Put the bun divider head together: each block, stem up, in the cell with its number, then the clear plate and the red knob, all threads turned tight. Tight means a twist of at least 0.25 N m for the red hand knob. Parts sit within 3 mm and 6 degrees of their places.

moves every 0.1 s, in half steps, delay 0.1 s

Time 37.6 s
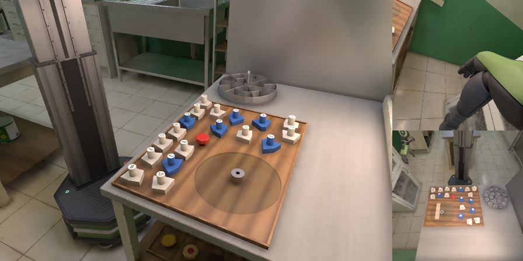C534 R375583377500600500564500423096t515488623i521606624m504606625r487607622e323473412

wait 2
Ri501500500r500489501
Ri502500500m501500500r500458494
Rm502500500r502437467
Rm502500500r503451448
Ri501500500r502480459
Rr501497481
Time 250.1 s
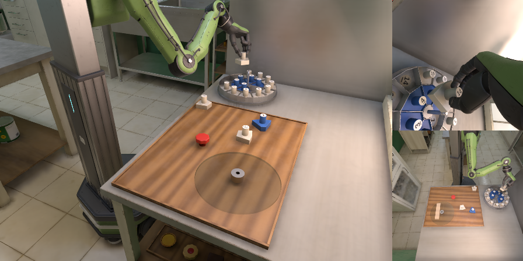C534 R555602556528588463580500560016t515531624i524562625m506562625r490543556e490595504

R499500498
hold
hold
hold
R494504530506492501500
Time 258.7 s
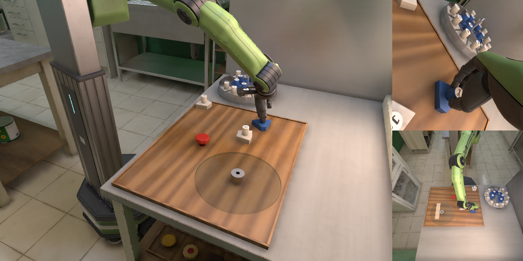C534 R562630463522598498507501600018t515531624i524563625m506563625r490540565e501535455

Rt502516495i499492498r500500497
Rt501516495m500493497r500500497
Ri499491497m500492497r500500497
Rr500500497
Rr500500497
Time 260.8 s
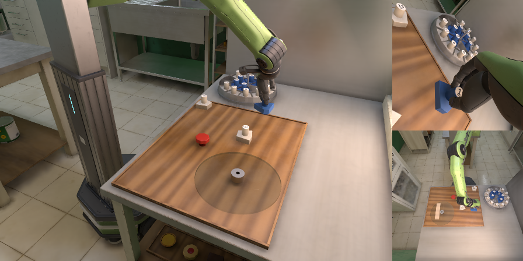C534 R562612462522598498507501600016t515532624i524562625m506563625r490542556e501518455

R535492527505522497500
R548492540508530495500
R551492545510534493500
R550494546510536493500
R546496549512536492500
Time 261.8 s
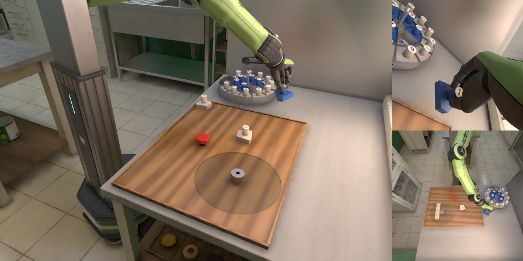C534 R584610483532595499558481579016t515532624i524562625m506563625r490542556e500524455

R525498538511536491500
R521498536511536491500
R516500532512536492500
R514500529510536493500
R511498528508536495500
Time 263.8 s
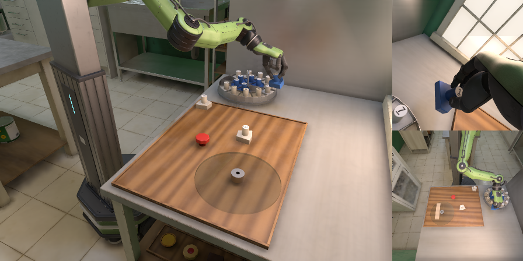C534 R579606504521596484585474453016t515532624i524562625m506563625r490542556e494559472

R469486501505536504500
R469486501505536504500
R469486501505538504500
R471484503505538504500
R470484505505536504500
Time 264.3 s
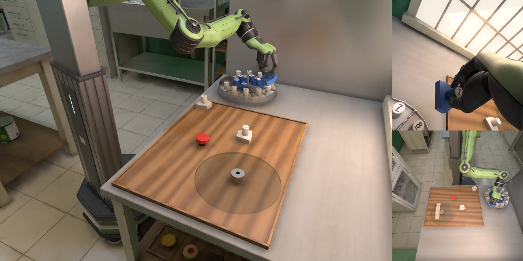C534 R570603504512598484564480426016t516532624i524562625m506562625r490543556e495562478

R473488506503532505500
R478490507502526503500
R488494503501516502500
hold
Rt501516495
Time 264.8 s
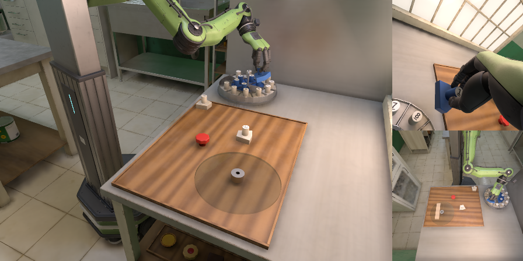C534 R565600505506599485546484413016t516532624i524562625m506562625r490543556e497564483

hold
B500500502
R499498503500500500500 B500500512
B500500528
B500500544
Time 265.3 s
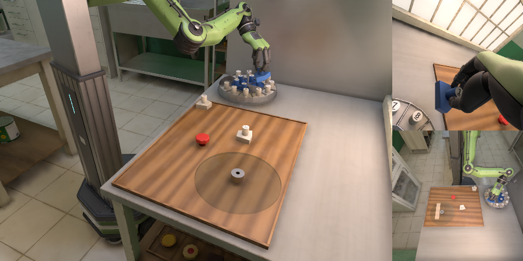C534 R565600509506599485548484414016t515532624i524562625m506562625r490543556e499564487

B500500548
R499500503 B500500540
B500500522
hold
R499500496
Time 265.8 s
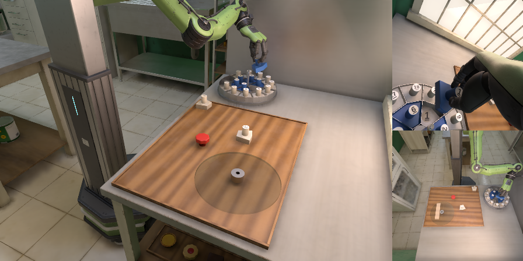C534 R567600531508599486559484421016t515532624i524562625m506562625r490543556e503564498

hold
hold
hold
hold
R502524499499504510500
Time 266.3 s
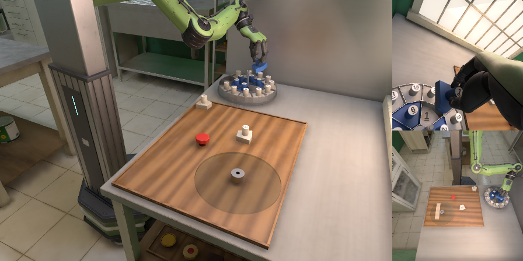C534 R567601530508599486559484421016t515532624i524562625m506562625r490543556e503564498

R504550499500508519500
R506566501499512524500t500515495
R507568500500512526500
R504560499502508521500
R501548497502504511500
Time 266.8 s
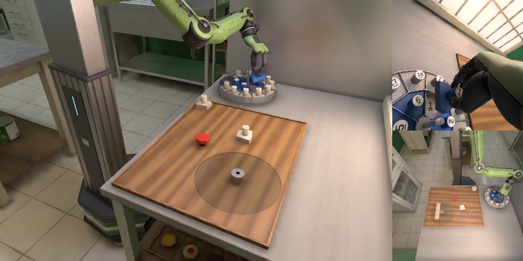C534 R568615530488598486554494416016t514531624i524562625m506562625r490543556e504568509

R499526498502502503500
hold
hold
hold
hold
hold
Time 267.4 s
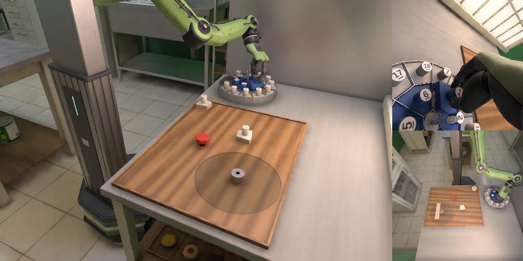C534 R568620529485598487553497415016t514531624i524562625m506562625r490543555e503568511

hold
R501498497
Rt502515495
R500498500
hold
R498498501500500500500
R500502500500502500500
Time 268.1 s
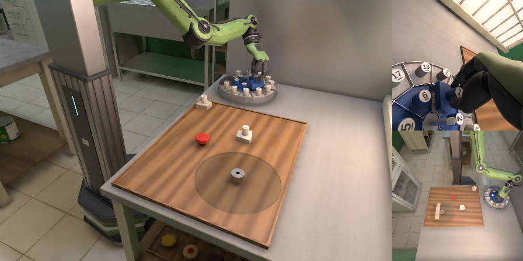C534 R568620529485598487553497415016t515531624i524562625m506562625r490543555e504568510

R500508500501506502500
R501512502502506503500
R500514500
R500518500
R499524498503500501500
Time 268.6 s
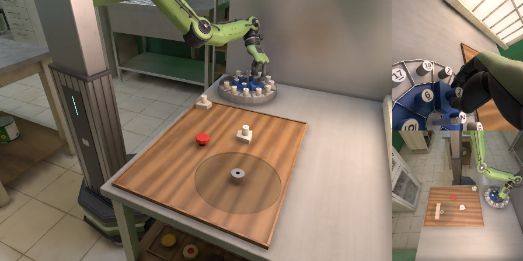C534 R568622529483598488550498413016t515531624i524562625m506562625r490543555e504568513

R499526498
R500524500503500501500
R500516500
hold
R500500500
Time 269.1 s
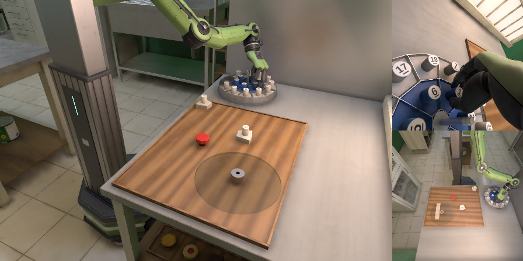C534 R568628529482598490550500413016t515531624i524562625m506562625r490543556e503569514

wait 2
Rt501508498i499495499m500496499
Rt500501500i500499500m500499500
Rt500499500i500502500m500501500
Rt500498500i500503500m500503500
Rt500497500i500504500m500504500
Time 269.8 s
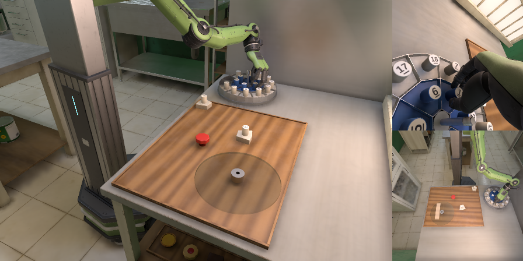C534 R568628529483598490550500413019t514529624i524563625m506563625r490543555e503569514

hold
Ri500502500m500502500r500499502
Rt500498500i500502500r500499505
Rt501499500m500501500r500499505
Rm500501500r500499505
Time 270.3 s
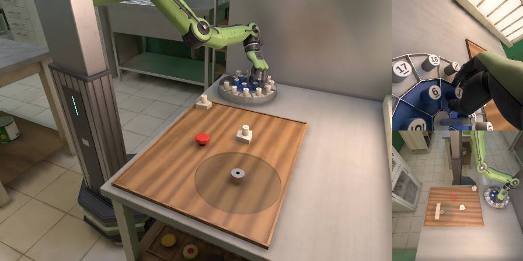C534 R568628529483598490550500413027t514526624i524567625m506567625r490542559e503569514

R500484500499500498500r500499505
R500456500496500498500t500499500r500499504
R500430500493500497500r500499503
R498414501492500496500
R495420503495494492500
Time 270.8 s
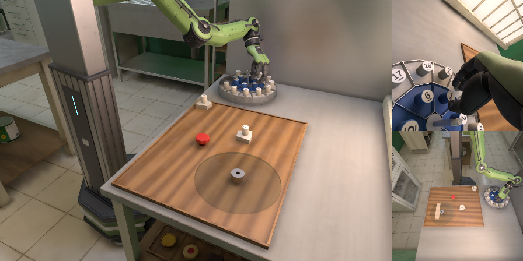C534 R568617529485598487550496413028t515525624i524568625m506568625r490540565e505567510

R488442510498482487500
R479464516501472487500
R470480520502468492500
R463490520501466494500
R458498520501464497500
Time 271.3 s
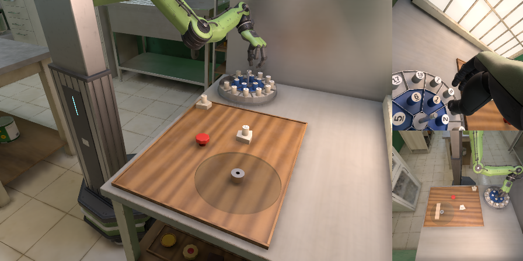C534 R564605532498599484566490426028t515525624i524568625m506568625r490540566e501567499

R457504519502464499500
R454506518502464499500
R452508515502466499500
R454510514503466501500
R454510514503464501500
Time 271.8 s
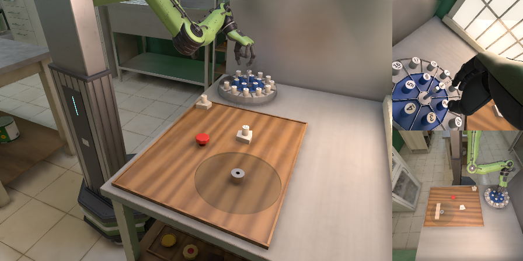C534 R552606537505599485587489451028t515525624i524568625m506568625r490540566e494567488

R454510514503464501500
R454512514503464501500
R454512514504464502500
R454512514504466502500
R453512512504466502500
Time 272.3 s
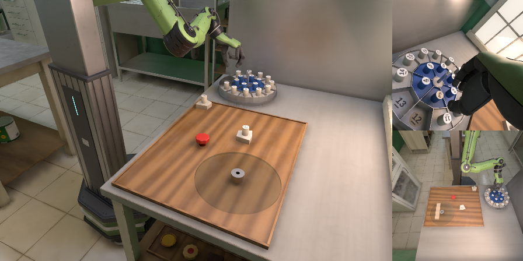C534 R540609540508599490598490482028t515525624i524568625m506568625r490540566e488564477

R452514510503464505500
R452516510503464505500
R452516510503466505500
R451516509503466505500
R451514509504464507500
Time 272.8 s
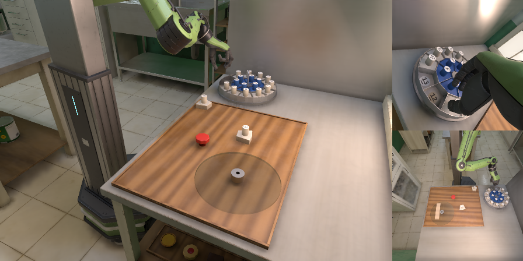C534 R527613543507600496599494515028t515525624i524568625m506568625r490540566e484557467

R449514507504464507500
R454512506504468507500
R460508505503472505500
R473504503502480503500
R487502502
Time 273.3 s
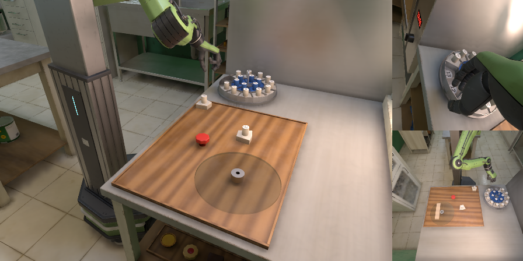C534 R516615545503600500590497543028t515525624i524568625m506568625r490540566e483550461

hold
hold
hold
B500500496
B500500484
B500500467
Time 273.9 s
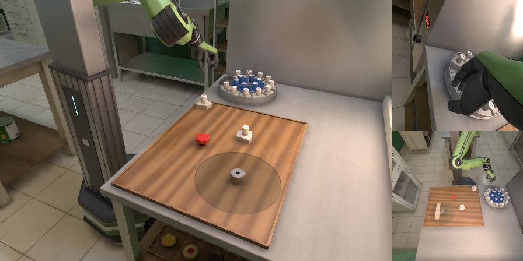C534 R515616544503600501590497544028t515525624i524568625m506568625r490540566e482550459

R501500497 B500500450
R499500496 B500500439
B500500432
B500500432
B500500436
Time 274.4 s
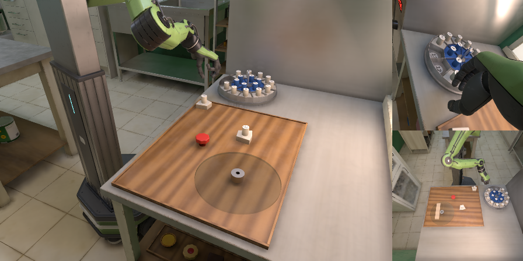C534 R514616520503600500597498524028t515525624i524568625m506568625r490540566e464550443

B500500445
B500500457
B500500474
hold
R501500504
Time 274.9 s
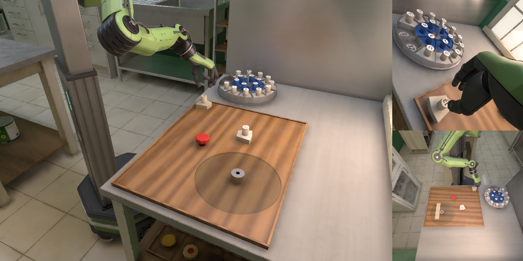C534 R510616502503600500600497509028t515525624i524568625m506568625r490540566e451550436

hold
hold
hold
R499522498501500502500t500498500i500502500m500502500
R498546497501502504500t500497500i500503500m500503500
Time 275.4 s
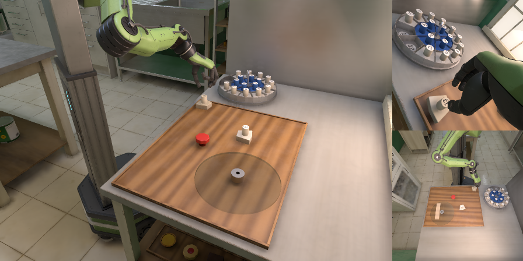C534 R510616503503600500600497509028t515525624i524568625m506568625r490540566e449552437

R499552496i500503500m500503500
R501544497499500503500
R500536500501500502500
R500530500501500502500
R500516500
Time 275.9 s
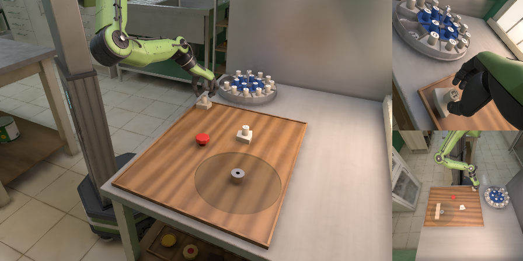C534 R510628503499600500600501508034t515522624i524571625m506571625r490540566e441561443

R500504500
R500500500
hold
Rt500505500i500496500m500496500
Rt500508500i500492500m500492500
Rt500506499i500498499m500498499
Rt500502500i500498500m500498500
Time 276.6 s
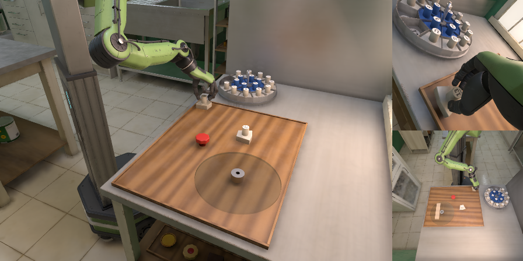C534 R510629502499600500600501508023t515528624i524566625m506566625r490540566e441561444

Rt500503500i500496500m500496500
Ri500497501m500496501
Rt500503500i500496500m500496500
Rt500504499i499498499m500499499
Rt501511497i499495498m500496498r500500497
